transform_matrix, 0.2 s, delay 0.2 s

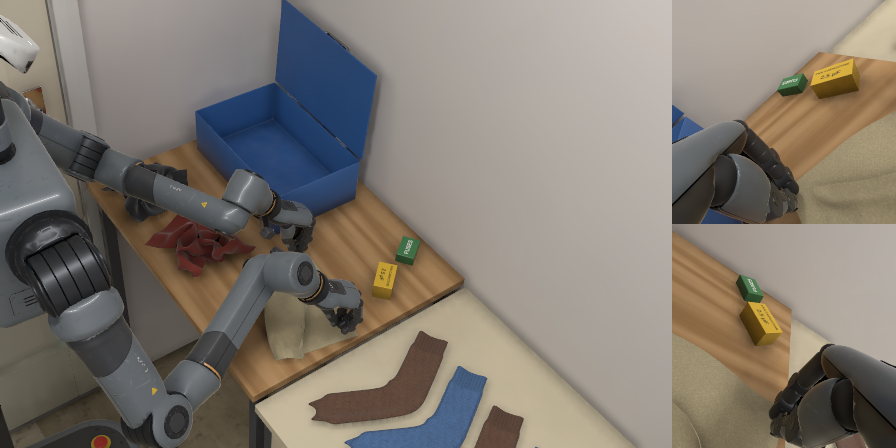R 568 -226 845, 3 -1 -100, 98 -20 3, 0, tips 16 42 124, 24 52 125, 6 51 124, -13 51 121. L 597 -18 845, 2 -1 -100, -100 7 -2, 0, tips 17 -42 124, 24 -53 125, 6 -51 125, -13 -52 121. Base. Camera -135 -1134 2242, 43 57 -70, 84 -54 7
right matrix: 0.204 0.979 0.027 0.568 0.979 -0.204 -0.015 -0.226 -0.009 0.029 -1.000 0.845; gripper: 0.000; thumb: 0.016 0.042 0.124; index: 0.024 0.052 0.125; middle: 0.006 0.051 0.124; ring: -0.013 0.051 0.121
left matrix: -0.067 -0.998 0.018 0.597 -0.998 0.067 -0.009 -0.018 0.008 -0.018 -1.000 0.845; gripper: 0.000; thumb: 0.017 -0.042 0.124; index: 0.024 -0.053 0.125; middle: 0.006 -0.051 0.125; ring: -0.013 -0.052 0.121
base: 0.000 0.000 0.000

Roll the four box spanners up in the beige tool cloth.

right matrix: 0.204 0.979 0.026 0.569 0.979 -0.204 -0.015 -0.225 -0.009 0.028 -1.000 0.842; gripper: 0.009; thumb: 0.016 0.031 0.124; index: 0.025 0.066 0.127; middle: 0.006 0.063 0.125; ring: -0.014 0.058 0.121
left matrix: -0.066 -0.998 0.017 0.599 -0.998 0.066 -0.009 -0.019 0.008 -0.017 -1.000 0.843; gripper: 0.007; thumb: 0.016 -0.030 0.123; index: 0.025 -0.063 0.125; middle: 0.006 -0.063 0.125; ring: -0.014 -0.062 0.121
